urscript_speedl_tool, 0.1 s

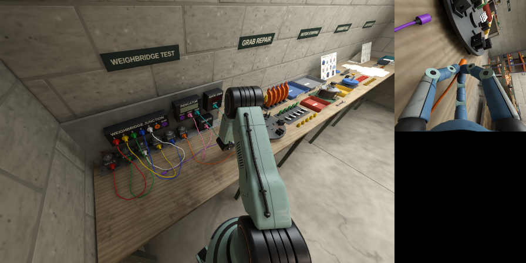R 345 659 609, 77 43 48, 64 -44 -63, 3, tips 0 -9 146, 7 4 145, -9 8 147. Base. Camera 1567, 0 69 72, 100 0 0

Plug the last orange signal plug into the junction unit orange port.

speedl(in_tool([0.013, -0.007, -0.054, 0.17, 0.05, -0.05]), a=5)
rq_move(255)
set_thumb([0.000, 0.000, 0.000])
set_index([0.000, 0.000, 0.000])
set_middle([0.000, 0.000, 0.000])
set_base([0.000, 0.000, 0.00])
